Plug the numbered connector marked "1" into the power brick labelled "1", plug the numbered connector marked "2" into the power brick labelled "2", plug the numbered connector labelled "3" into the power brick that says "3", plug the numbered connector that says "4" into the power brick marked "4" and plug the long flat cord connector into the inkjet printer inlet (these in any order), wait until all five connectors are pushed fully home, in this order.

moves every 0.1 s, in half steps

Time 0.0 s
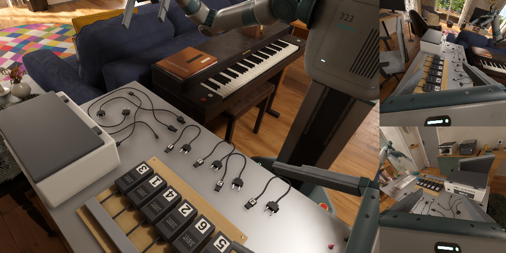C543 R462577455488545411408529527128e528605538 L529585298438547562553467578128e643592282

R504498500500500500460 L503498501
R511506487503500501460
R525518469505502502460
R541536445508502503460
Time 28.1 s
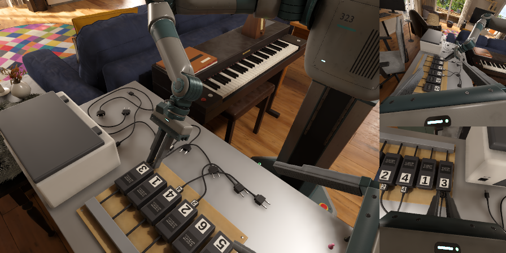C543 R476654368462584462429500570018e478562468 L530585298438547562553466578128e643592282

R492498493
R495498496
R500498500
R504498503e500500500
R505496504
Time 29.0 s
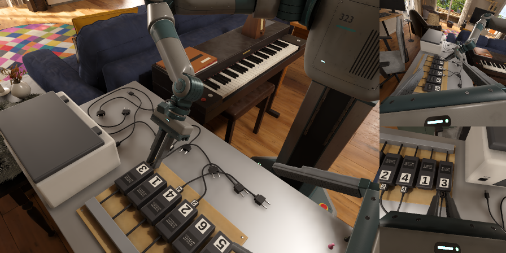C543 R476654368461583461429500570018e478562468 L529585298438547562552466578128e643592282

R504496503500500500506
hold
hold
hold
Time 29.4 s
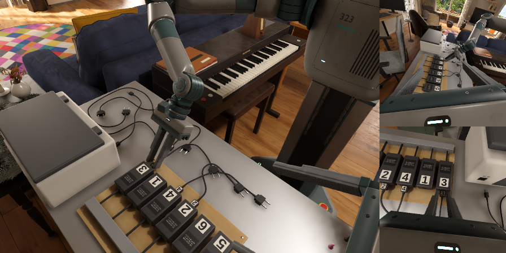C543 R476654369461583461429500570024e478562469 L530585298438547562553466578128e643592282

hold
R506490503
R513472511
R523454527499498503500
R535442547499492503500
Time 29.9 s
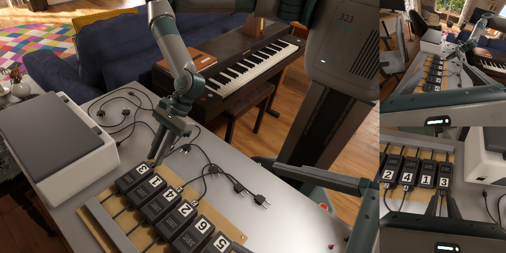C543 R477651370461583460429500570024e478560471 L529585298438547562553466578128e643592282

R546448571499486503500e509476579
R549468587496482502500e516488602
R546490593496480502500e523500610
R540504585496480502500e525508606
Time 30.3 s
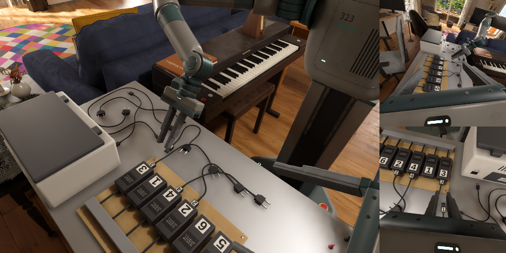C543 R485645383463582456423500564024e480558487 L530585298438547562553466578128e643591282

R532508571496482502500e525506588
R527506552
R520504535498492501500
hold
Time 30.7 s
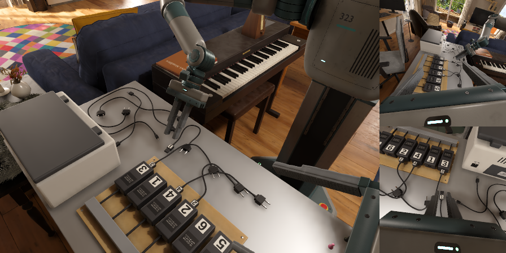C543 R489646393466581452418500557024e484559499 L529585298438547562553466578128e643592282

hold
hold
hold
R501518497
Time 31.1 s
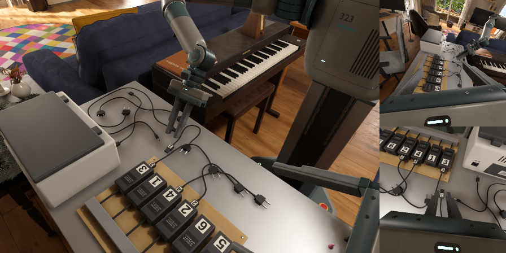C543 R490646394467581451417500556024e485559500 L529585298438547562553466578128e643592282

R497538495
R495552491
R495556491e495538478
R497546495e499538485
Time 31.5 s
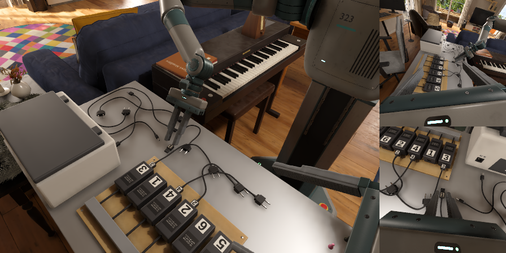C543 R489655392467581451417500556024e484563498 L529585298438548562553466578128e643592282

R499536498e499528489
R503520501
hold
hold
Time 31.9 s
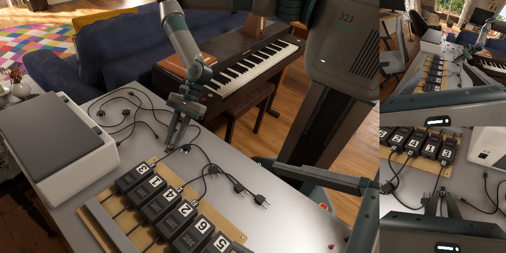C543 R488659392467581451417500556024e484567497 L529585298438547562553466578128e643592282

hold
hold
R503498501500500500476
hold
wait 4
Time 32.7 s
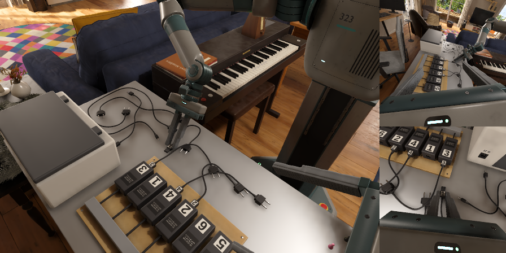C543 R489659392467581451417500556018e484567497 L529585298438547562553466578128e643592282

R499480498
R501464493
R505446475500506500500
R515442452500510500500
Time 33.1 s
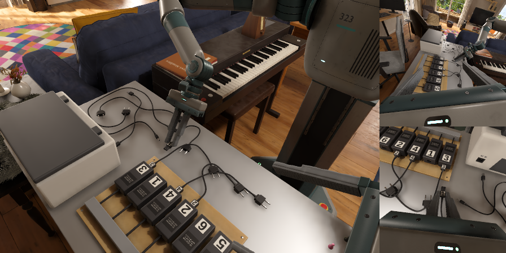C543 R488655391467581451418500557018e484565497 L529585298438547562553466578128e643592282

R527454421501514502500e471496387
R537476402503516501500e469506352
R535496394501518502500e474514340
R528508398500516500500
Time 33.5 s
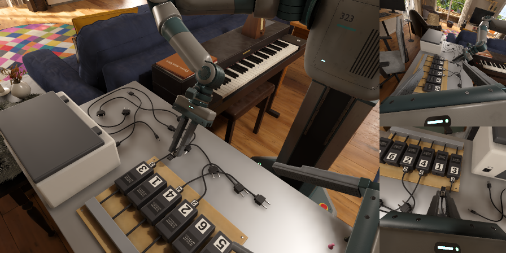C543 R493650375462581456424500565018e479565476 L529585298438547562553466578128e643591282

R509516412498514501500
R492520432498510501500
R481522454500508500500
R482516469
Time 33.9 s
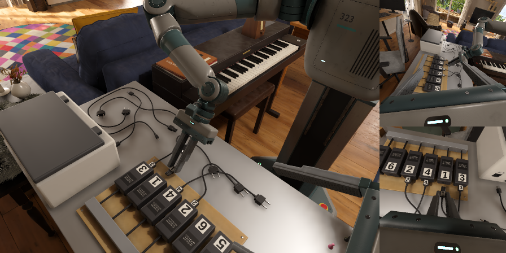C543 R492653363459581458428500569018e478569461 L530585298438547562553466578128e643592282

R487510484
hold
hold
hold
hold
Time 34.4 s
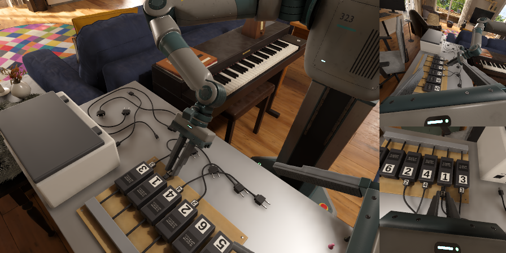C543 R491654362459581458428500570018e479570459 L530585298438547562553466578128e643592282

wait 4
R500498500
R496498497
R493498495
R494498492
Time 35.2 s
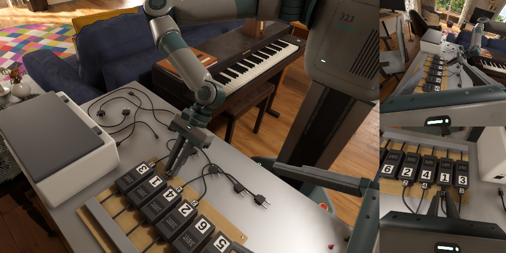C543 R490655361459581458428500570018e479570459 L529585298438547562553466578128e643592282

R494498492
R494496492
R494496492
R491498491
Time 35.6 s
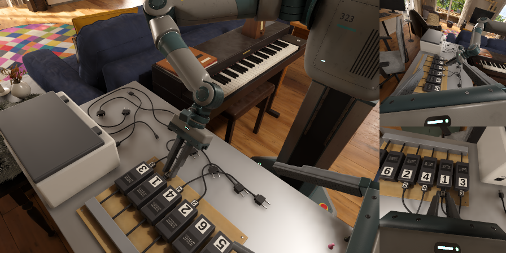C543 R489654360459581458428500570018e479570458 L530585298438547562553466578128e643592282

R490498489e500494487
R487498489
R486498487
R486498487
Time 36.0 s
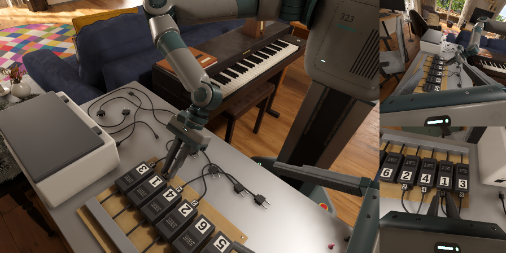C543 R488654359460582459428500569018e478569457 L530585298438547562553466578128e643592282

R485498485
R483500484
R483500484
L500500500
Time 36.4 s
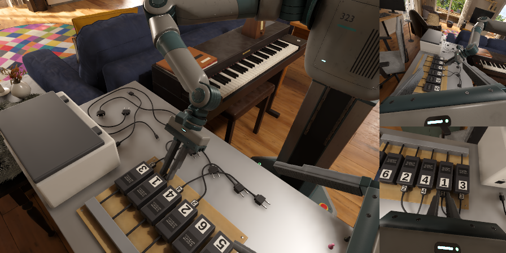C543 R487654358460582459428500569018e478568456 L530585298438547562553467578128e643592282

R488498490
R493498495
R497498499
R501498502
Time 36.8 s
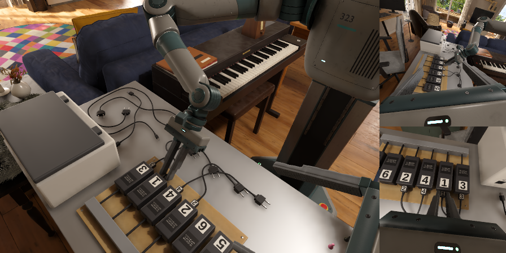C543 R487654358460582459428500570018e478569456 L530585298438547562553466578128e643592282

R503498505
hold
L504496503
hold
hold
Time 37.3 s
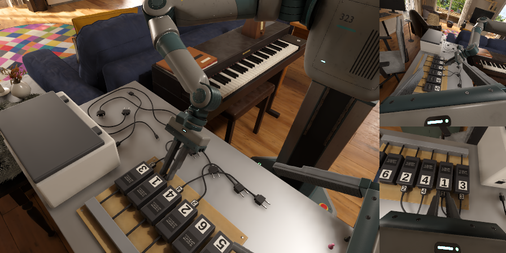C543 R487654358459581458428500569018e478569457 L530585298438547562553466578128e643592282

hold
R501498502
hold
hold
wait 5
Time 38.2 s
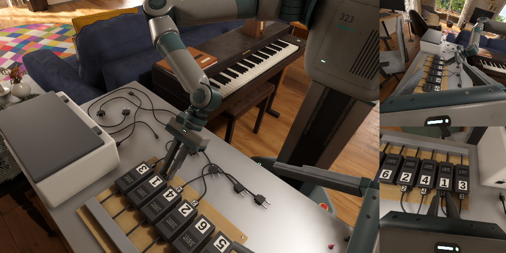C543 R487654358459581458428500569018e478569457 L530585298438547562553466578128e643592282

R501498502500500500515
R502498504500500500510
R504496503
R504496503
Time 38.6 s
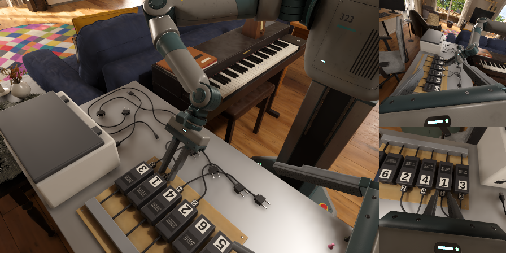C543 R487654358460581458428500569028e478569457 L530585298438547562553466578128e643592282

hold
hold
R504496503
R514480513
R524458526500498500500
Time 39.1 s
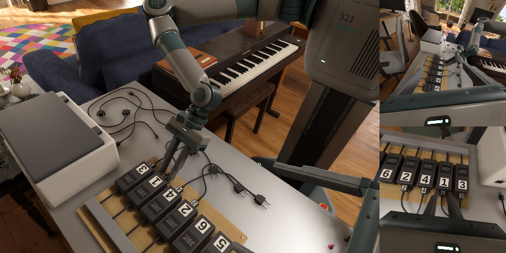C543 R487654359460581458428500569028e478569458 L530585298438547562553466578128e643592282

R542434542504486500500
R553420554511470499500e494436550
R551422568520448494500
R539432581523430493500
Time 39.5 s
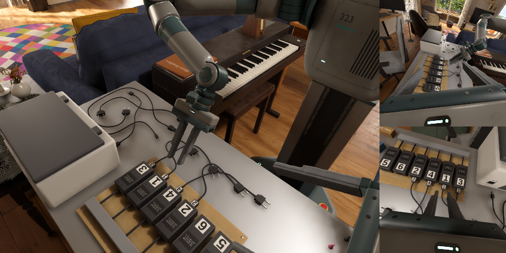C543 R495642367466584457419497558028e478560466 L530585298438547562553466578128e643592282

R518454587522424491500e514420623
R500472588518424491500e521440624
R488486585512428492500e527458621
R481494582507432492500
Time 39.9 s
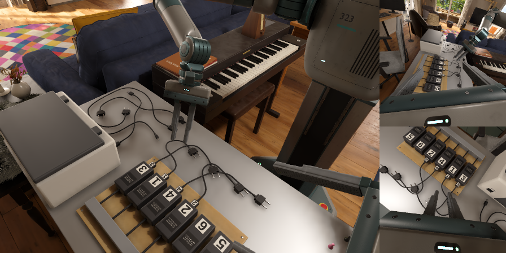C543 R496637381489590457402497519028e481549487 L530585298438547562553466578128e643592282

R477496577505434493500
R478496575503436492500
R478498575499436494500
R479498576496436493500e526528563
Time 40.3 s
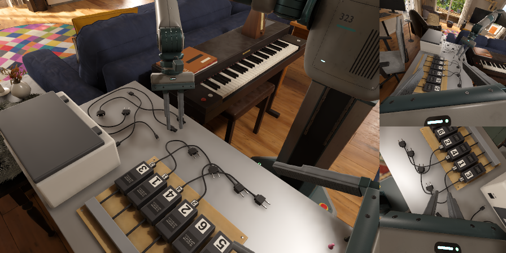C543 R492636394509591458402501482028e486549503 L529585298438547562553466578128e643592282

R479502576494434492500e522534556
R480510578491432491500e518536543
R480518578488430490500e515538528 Le496496500
R482532574484430490500e509540513
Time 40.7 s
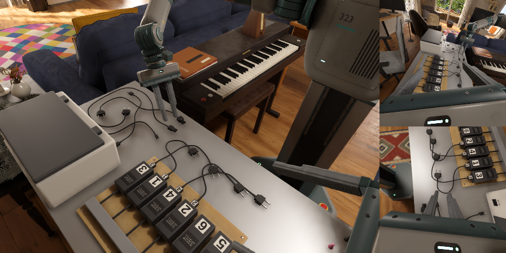C543 R488638407528588461416504447028e490555512 L529585298438548562553466578128e643592282

R484542569481432490500e498532496
R488542556482444491500
R493534539486458494500
R498520521491474496500
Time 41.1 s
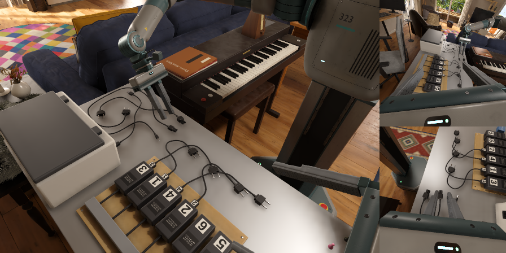C543 R485645417546582465438501421028e490560512 L529585298438548562553466578128e643592282

R501508511
hold
hold
hold
hold
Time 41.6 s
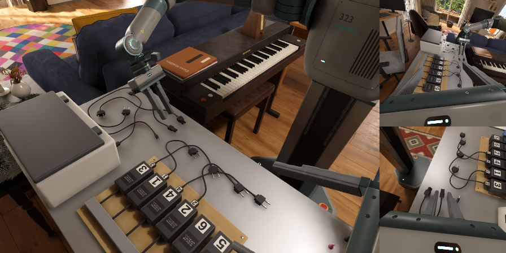C543 R485646418549581466443500418028e490560511 L529585298438548562553466578128e643592282

hold
hold
R504498498
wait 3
R508516498
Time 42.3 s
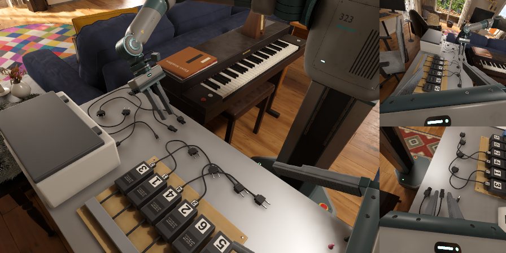C543 R485646418548581466443500418028e490560511 L529585298438547562553466578128e643592282

R512536494
R512552494
R511556494
R508548498
